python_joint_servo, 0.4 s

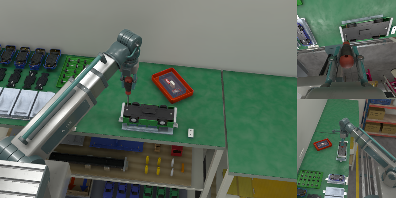R joints 34 108 53 52 0 -108 152, 493 -302 241, 0 0 -100, -10 -99 0, 28. Torso joints 599. Base. Camera -562 -425 1337, 67 2 -74, 9 -99 5
arm.servo_j([0.599, 1.894, 0.053, 0.052, 0.001, -1.891, 2.647])
arm.gripper.move(0.028)
torso.move(0.599)
base.move(0.000, 0.000, 0.000)

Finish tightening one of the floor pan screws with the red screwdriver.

arm.servo_j([0.647, 1.916, 0.065, 0.065, 0.002, -1.914, 1.969])
arm.gripper.move(0.023)
